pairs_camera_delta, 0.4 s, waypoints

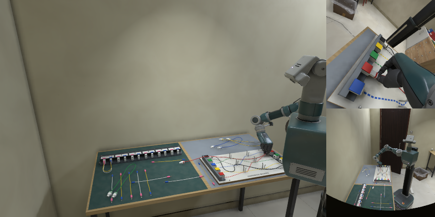R 698 299 1381, 0 96 28, 22 27 -93, 0, tips 12 45 124, 16 58 125, 7 45 63, -10 43 56, -22 41 51. Base. Camera 745, -2 -96 -29

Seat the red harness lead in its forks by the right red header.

position x=+2 y=+2 z=+1 rotation rx=+0.1 ry=+0.3 rz=-0.8 thumb thumb_x=+3 thumb_y=-3 thumb_z=-1 index index_x=+1 index_y=-4 index_z=-2 middle middle_x=+0 middle_y=-1 middle_z=+7 ring ring_x=+0 ring_y=-1 ring_z=+3 little little_x=+1 little_y=-2 little_z=+6 | base forward=+0 left=+0 turn_left=+0.0
